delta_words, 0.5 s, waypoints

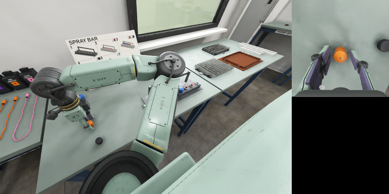R -272 427 217, 0 100 0, 49 0 -87, 48. Base. Camera 454, 0 74 67, 100 0 0

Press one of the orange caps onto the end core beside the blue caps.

R right 0 close 33 B500500500
